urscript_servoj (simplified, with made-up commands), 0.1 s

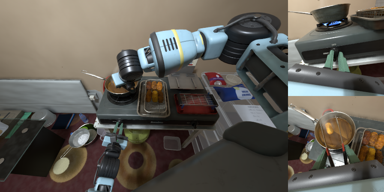R joints 138 29 -107 105 61 -70 -98, 623 -106 796, 57 0 -82, 5 -100 3, 55. L joints 31 0 -32 98 -27 -17 2, 531 -12 593, 89 -41 -22, -46 -80 -38, 15. Torso joints 247. Base. Head -24 49. Camera 233 -32 1144, 60 -27 -75, -41 -91 0
right: servoj([2.4080, 0.4978, -1.8668, 1.8291, 1.0668, -1.2187, -1.7190])
right: rq_move(128)
left: servoj([0.5433, -0.0011, -0.5582, 1.7101, -0.4714, -0.3016, 0.0322])
left: rq_move(220)
set_torso([0.247])
set_base([0.000, 0.000, 0.0000])
set_head([-0.4187, 0.8506])

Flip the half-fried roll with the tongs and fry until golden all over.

right: servoj([2.4087, 0.4983, -1.8667, 1.8305, 1.0662, -1.2191, -1.7181])
right: rq_move(129)
left: servoj([0.5369, -0.0002, -0.5578, 1.7143, -0.4731, -0.2991, 0.0317])
left: rq_move(195)
